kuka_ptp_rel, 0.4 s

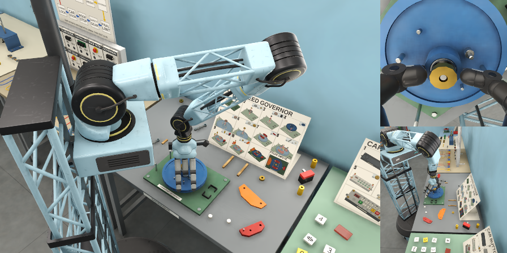R joints 4 81 33 136 47 -47 64, 325 195 78, 1 0 -100, -17 -99 0, 40, tips 0 -33 158, 30 124 157, 0 31 160, -30 124 157. Torso joints 812. Base. Camera 132 -741 1151, 17 73 -66, 97 -22 0

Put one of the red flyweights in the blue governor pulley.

PTP_REL {A1 -1.49, A2 -1.90, A3 1.48, A4 1.68, A5 2.44, A6 0.11, A7 -0.27}
GRIP(55.2)
SET_thumb({thumb_x 0.0, thumb_y -8.9, thumb_z 7.4})
SET_middle({middle_x 0.0, middle_y 8.5, middle_z 7.6})
